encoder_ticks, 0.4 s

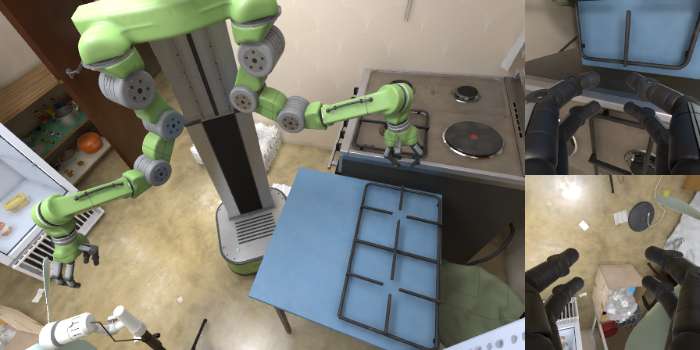R joints 48 -14 48 86 42 -122 15, 387 -536 888, 25 -28 -93, 89 -32 33, 69, tips 18 -43 147, 18 42 147, -18 42 147, -18 -42 147. L joints 56 -26 80 61 39 -117 37, 332 580 917, 17 28 -94, -55 -77 -33, 27, tips 19 22 146, 18 -21 147, -18 -21 147, -18 22 147. Torso joints 697. Base. Camera 851 86 1659, -64 2 -76, 22 96 -16
2593,1883,2595,3032,2526,663,2223,69,18,-43,147,18,42,147,-18,42,147,-18,-42,147,2690,1748,2954,2744,2488,716,2471,27,19,22,146,18,-21,147,-18,-21,147,-18,22,147,697,0,0,2048

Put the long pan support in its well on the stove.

2594,1883,2595,3032,2526,664,2223,70,18,-43,146,18,43,147,-18,43,147,-18,-43,147,2566,1845,2882,2647,2446,804,2554,28,19,22,146,18,-22,147,-18,-22,147,-18,22,147,697,0,0,2048
